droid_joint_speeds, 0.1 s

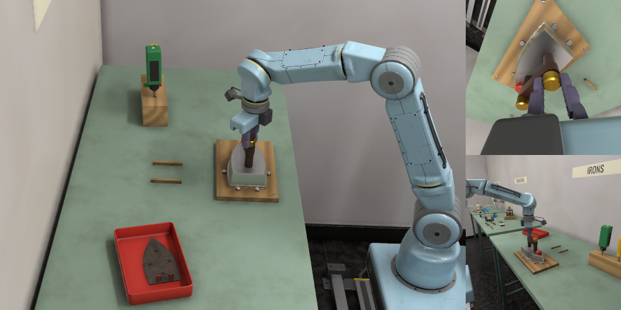R joints 16 20 -6 90 -22 84 171, 517 -170 140, -1 0 -100, 61 79 0, 24. Torso joints 374. Base. Camera 665 1418 1165, -5 -83 -56, -100 2 6

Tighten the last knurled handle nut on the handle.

[-0.87, 0.08, -1.20, 0.07, 0.45, -0.03, -0.01, 1.00, 0.013, 0.000, 0.000, 0.00]
